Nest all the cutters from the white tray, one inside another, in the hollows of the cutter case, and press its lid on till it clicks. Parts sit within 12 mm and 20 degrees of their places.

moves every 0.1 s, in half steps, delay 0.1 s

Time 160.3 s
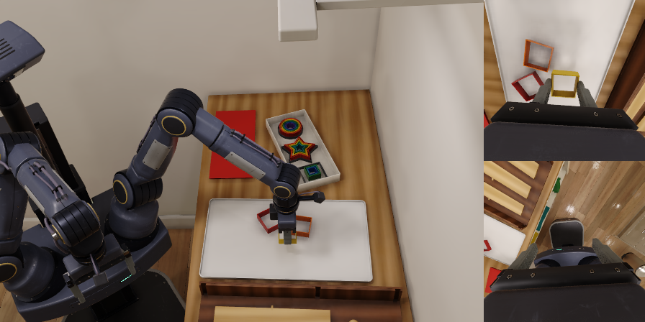C548 R405763401500600500416500447110e355715460 L508821472500600500499500400049e446716487

L537498612502486499500
L537498612502484499500
L537498615500484500500
L537498615500484500500
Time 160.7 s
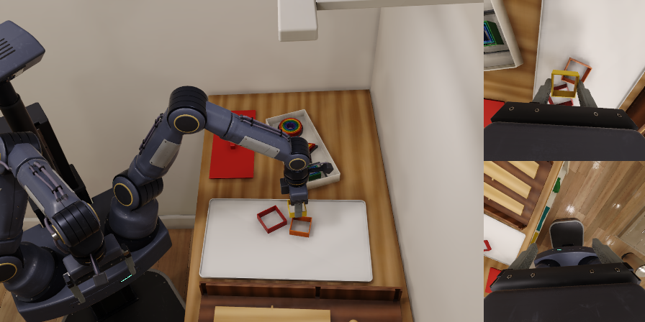C548 R405763401500600500416500447110e355715460 L517821498500600500511500401049e452719493

L536498611502486499500
L536498611502486499500
L536498611500486500500
L535502609500486500500
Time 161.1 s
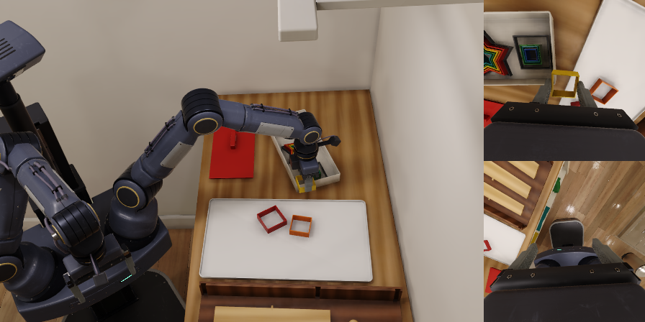C548 R405763401500600500416500447110e355715460 L526821521500600500521500402049e460726497

L532508597502486499500
L521514570502490499500
L511518541
L501512516499498498500
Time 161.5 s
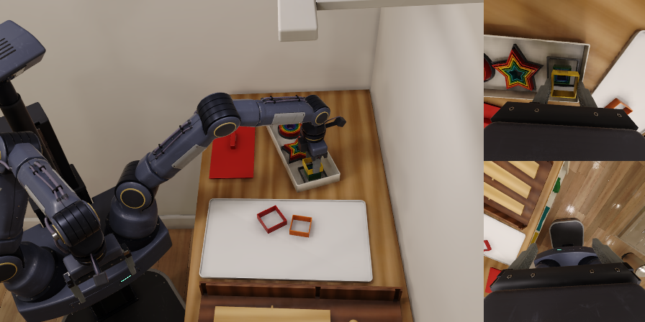C548 R405763401500600500416500447110e355715460 L531824536500600500528500404049e467734502

L499504506
hold
hold
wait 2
L494506499500502500500
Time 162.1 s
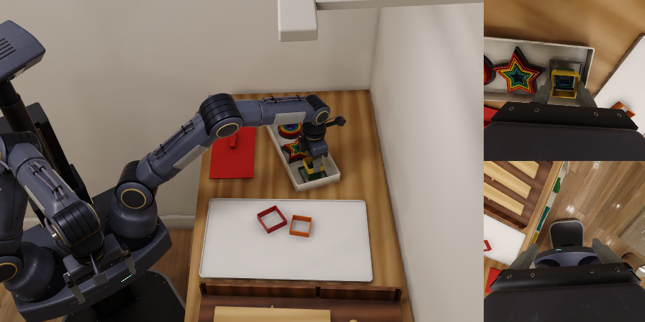C548 R405763401500600500416500447110e355715460 L531825536500600500528500404049e468734502

L493512497
L494518499
L497518499
L498518501
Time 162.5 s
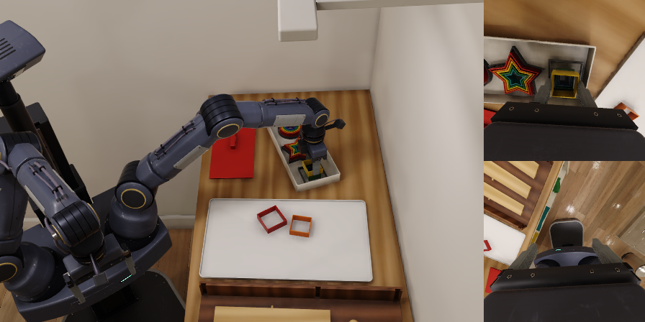C548 R405763401500600500416500447110e355715460 L531828536500600500527500404049e468735502

L498516501
L498520501e512514492
L498522501e513516494
L497516499
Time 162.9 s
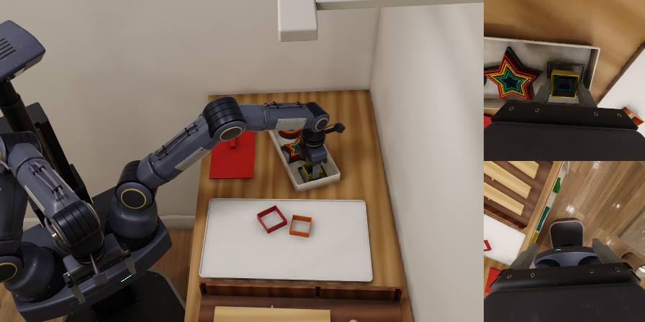C548 R405763401500600500416500447110e355715460 L531832536500600500527500404049e470737502

hold
hold
hold
L498498501500502500510
L498498501500502500508
